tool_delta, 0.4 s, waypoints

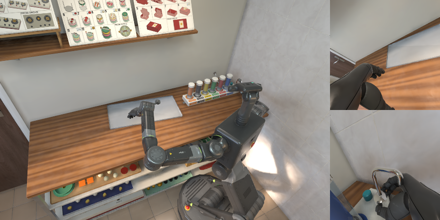R 773 1181 1676, -39 61 69, 82 -11 56, 29, tips 19 24 124, 25 69 125, 5 66 124, -10 43 56, -22 42 51. L -130 954 930, 0 100 0, 69 0 -73, 96, tips 15 12 123, 21 -106 124, 4 -106 125, -13 -107 122, -28 -104 102. Base. Camera 2064, 3 68 74, 100 -4 0

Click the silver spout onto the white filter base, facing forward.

R506501497501498501485t498537486i497479493m500485495r500499500l500500500 L503498500500500500500 B500500500
